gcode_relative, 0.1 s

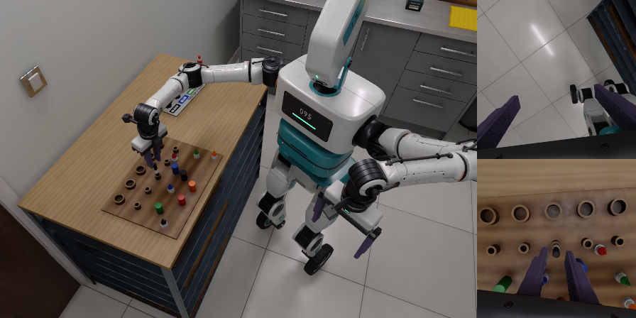R 551 -354 116, 2 -10 -99, -97 -24 0, 30. L 388 327 308, 0 0 -100, 0 -100 0, 128. Base. Camera 865 448 1129, -43 -46 -78, -74 67 1

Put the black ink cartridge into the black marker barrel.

T1 G91 G1 X0.0 Y0.1 Z-4.2
